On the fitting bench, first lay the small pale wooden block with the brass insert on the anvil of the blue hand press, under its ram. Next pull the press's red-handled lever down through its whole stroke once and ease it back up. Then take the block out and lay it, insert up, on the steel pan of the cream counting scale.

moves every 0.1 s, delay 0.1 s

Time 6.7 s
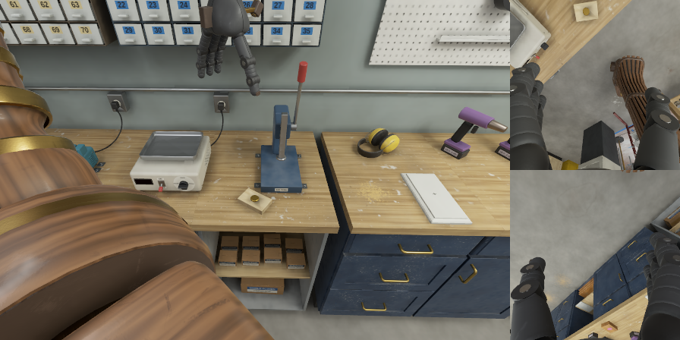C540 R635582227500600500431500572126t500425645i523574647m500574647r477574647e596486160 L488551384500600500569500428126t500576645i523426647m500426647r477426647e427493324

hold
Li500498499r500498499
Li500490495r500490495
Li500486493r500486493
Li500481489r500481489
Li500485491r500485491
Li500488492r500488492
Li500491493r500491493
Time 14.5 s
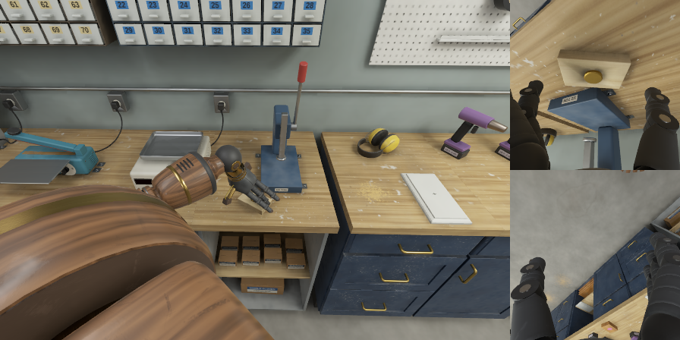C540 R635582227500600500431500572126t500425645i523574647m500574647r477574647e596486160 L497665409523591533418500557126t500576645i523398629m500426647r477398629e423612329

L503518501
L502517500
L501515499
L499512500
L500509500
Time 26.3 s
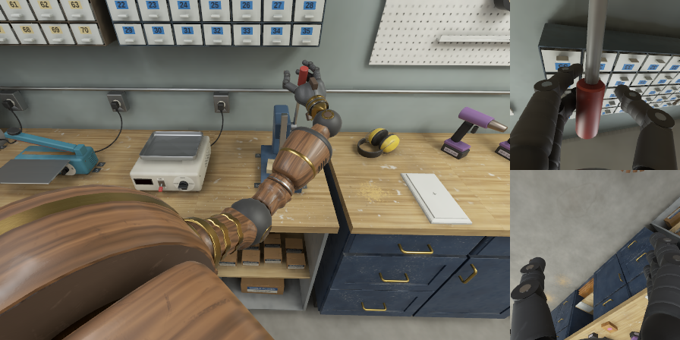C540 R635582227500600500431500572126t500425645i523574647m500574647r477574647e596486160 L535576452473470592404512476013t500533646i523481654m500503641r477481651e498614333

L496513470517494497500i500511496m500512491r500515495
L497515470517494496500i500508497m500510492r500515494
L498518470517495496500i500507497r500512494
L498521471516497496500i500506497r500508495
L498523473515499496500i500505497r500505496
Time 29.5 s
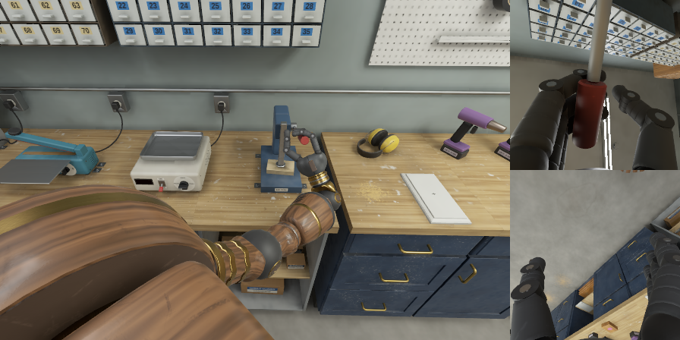C540 R635582227500600500431500572126t500425645i523574647m500574647r477574647e596486161 L534605419460430559411544492007t500531645i523503640m500507637r477511629e503620323

L499510500497499505500t500488500i500417504r500404513
L500500503497497505500t500488500i500398486r500390495
L500484507498496504500t500494500r500417480
L499474512496496503500t500500499i500465480m500507498r500466481
L499470515493496503500t500495500i500492493m500494500r500492494
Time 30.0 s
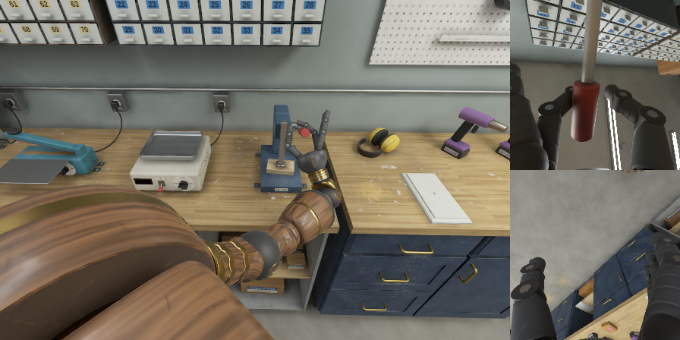C540 R635581227500600500431500572126t500425645i523574647m500574647r477574647e596486160 L534600421460432561409539484013t500521645i523401633m500491646r477401633e502621322

L500467519490496503500i500496496m500492500r500496496
L500467524488497503500m500491500
L500470527486500504500
L501474528484502504500r500496496
L501478528483503504500m500501500r500496496
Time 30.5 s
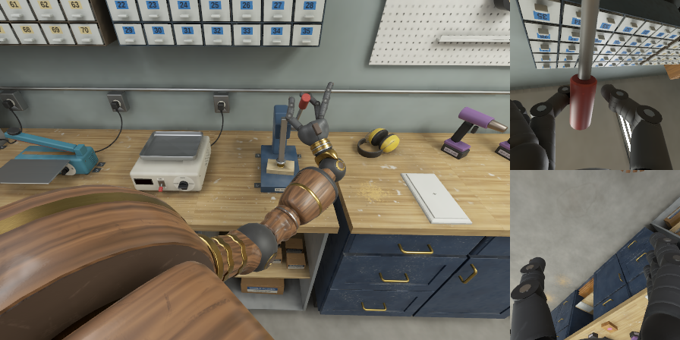C540 R635581227500600500431500572126t500425645i523574647m500574647r477574647e596486160 L534584435461445574408528473017t500517645i523398629m500481647r477401632e501618326

L502481528484504504500m500502500
L503483527485505504500m500503500
L502486526485506504500m500503500
L502489524486506503500m500503500
L502491522488505502500m500503500
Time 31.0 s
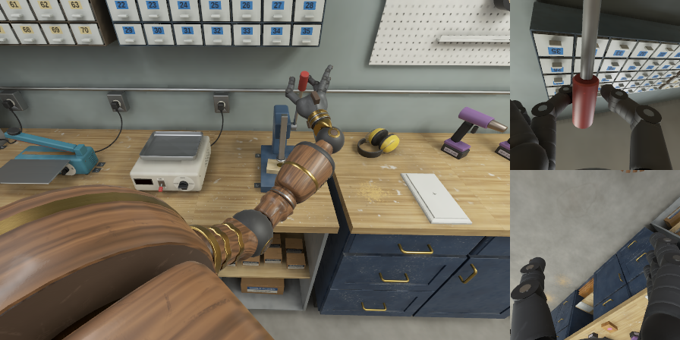C540 R635581227500600500431500572126t500425645i523574647m500574647r477574647e596486160 L535576450471466590404514475015t500516645i523398629m500483647r477401632e499614333

L501493519489504502500m500503499
L501494516491504502500m500503499
L501496514492503501500
L501497513493503501500
L501497511494503501500
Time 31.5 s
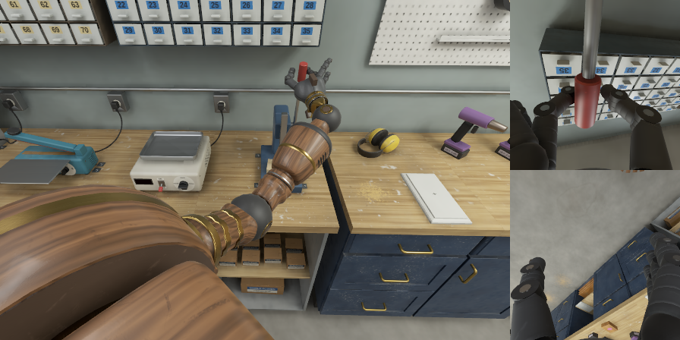C540 R635581227500600500431500572126t500425645i523574647m500574647r477574647e596486160 L536574459478481596402507479012t500516645i523398629m500486646r477401632e498608338

L500497510495502500500
L500498508496502500500m500499500
L500499505497501500500
L500500502498501500500
L500500501
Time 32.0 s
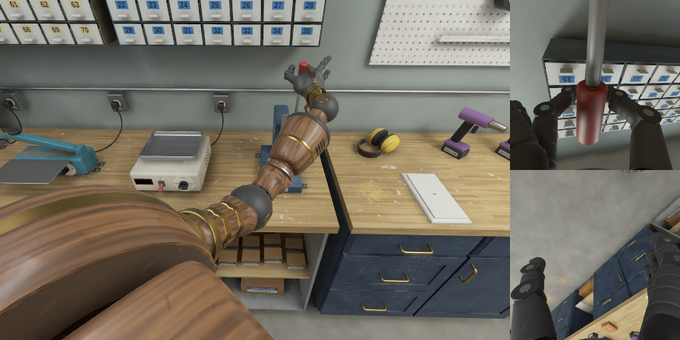C540 R635581227500600500431500572126t500425645i523574647m500574647r477574647e596486160 L536573463481488597402505482013t500516645i523398629m500486646r477401632e498605340

hold
hold
L500500498t500504500m500496500
L500500497t500512500m500487500
L501500497t500520500m500480500
L501500496t500526499m500475500
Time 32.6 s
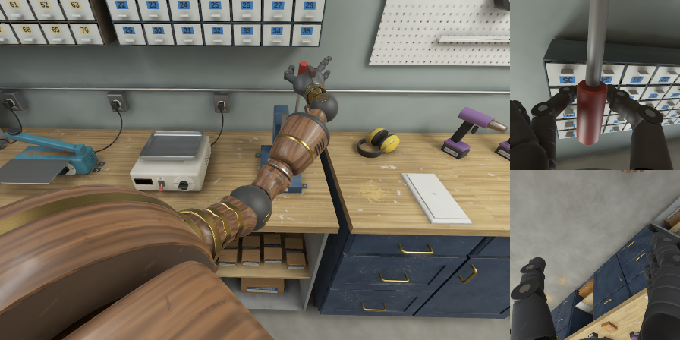C540 R635582227500600500431500572126t500425645i523574647m500574647r477574647e596486160 L536573463481488597402505482027t500523645i523398629m500478646r477401632e498605340

L501500494t500528499m500473500
L501500493t500527500m500472500
L501501489t500529500m500472500
L502501484499500500500t500526500m500478500
L504502477m500485499
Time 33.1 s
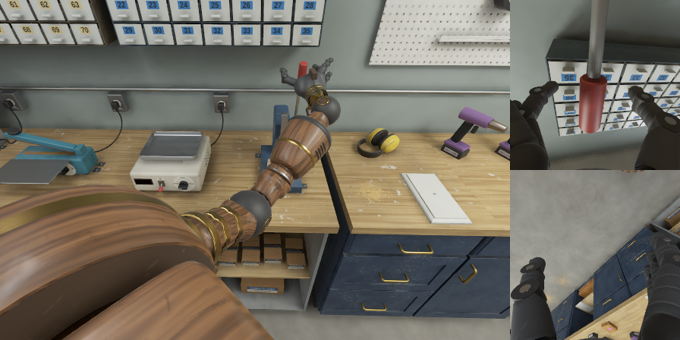C540 R635581227500600500431500572126t500425645i523574647m500574647r477574647e596486160 L538574457482488598402505482116t500566646i523398629m500432647r477401632e498609337

L505504471498500501500t500508499
L504509471495501501500t500504499
L502516474493502500500
L498527480490502500500
L495535486486502500500
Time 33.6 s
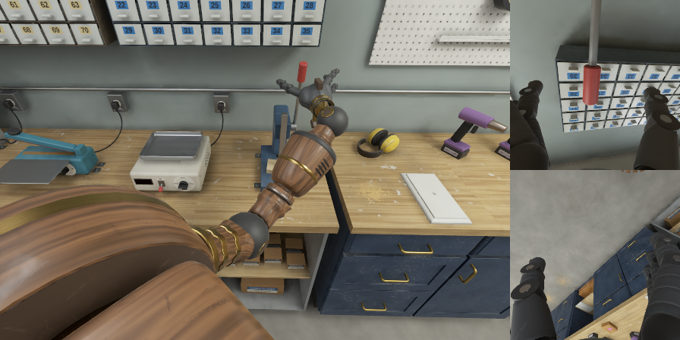C540 R635582227500600500431500572126t500425645i523574647m500574647r477574647e596486160 L539580444484497599401503484126t500575645i523398629m500425646r477401632e495619329

L493540491484503500500
L492543493483504500500
L491543493482504500500
L491542492482504500500
L491543492482504500500
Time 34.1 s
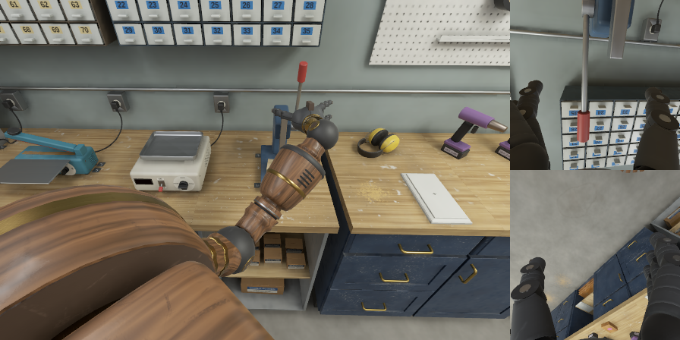C540 R635582227500600500431500572126t500425645i523574647m500574647r477574647e596486160 L536604439491528596400499491126t500576645i523398629m500425646r477401632e486625327

L491542492482504500500
L491542492483504500500
L491542492483505500500
L491541492482505500500
L490541492482504500500
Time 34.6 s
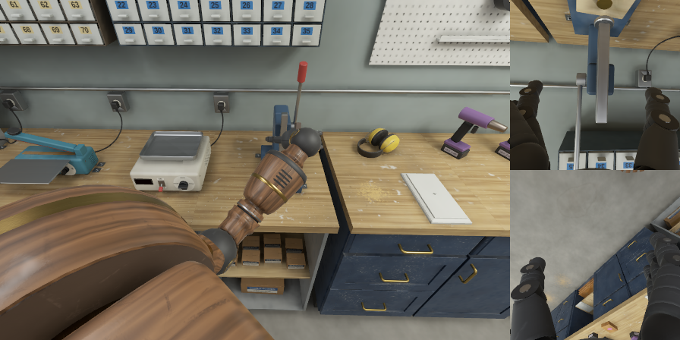C540 R635582227500600500431500572126t500425645i523574647m500574647r477574647e596486160 L531628434499558582400497500126t500576645i523398629m500425646r477401632e476626328

L490541491482504500500
L490540491482505500500
L490538492483505500500
L491534492485504499500
L493526494489503499500
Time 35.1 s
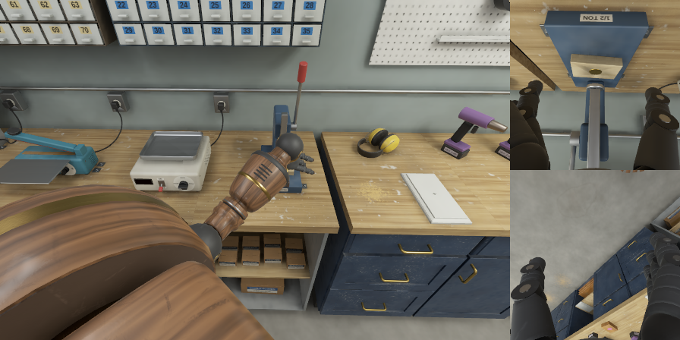C540 R635582227500600500431500572126t500425645i523574647m500574647r477574647e596486160 L526651428504581558401498510126t500576645i523398629m500425646r477401632e469625331

L495518495492502500500
L498509497
hold
hold
hold
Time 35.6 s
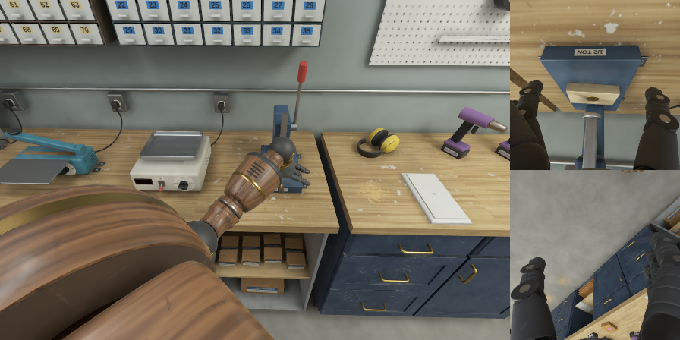C540 R635582227500600500431500572126t500425645i523574647m500574647r477574647e596486160 L524658426506586550401500512126t500576645i523398629m500425646r477401632e468624331

L501502506
L502505514
L503508521
L504510525
L504512527
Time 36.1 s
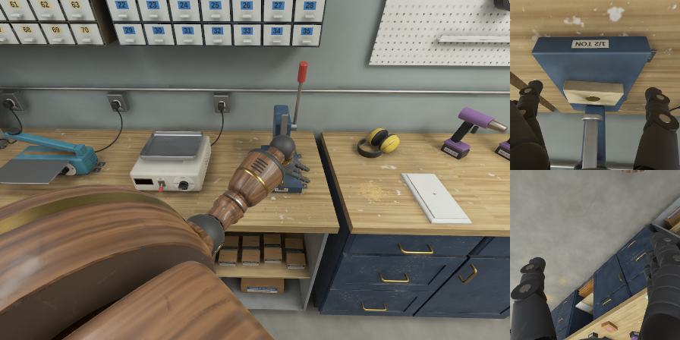C540 R635582227500600500431500572126t500425645i523574647m500574647r477574647e596486160 L525662435506587550401500512126t500576645i523398629m500425646r477401632e474620335

L504511526
L503508522500500500500
L502506518
L501504512
L500502507
